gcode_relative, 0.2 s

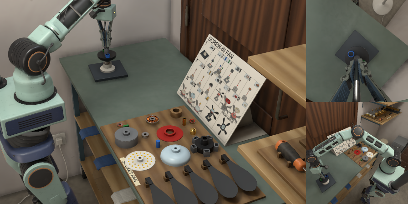R 488 412 162, 0 1 -100, -69 72 1, 9. Base. Camera -299 -1432 1122, 41 73 -54, 87 -49 -1

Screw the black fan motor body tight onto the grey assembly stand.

G91 G1 X0.3 Y-0.2 Z-2.5 A0.0 B0.0 C0.0 S1.5
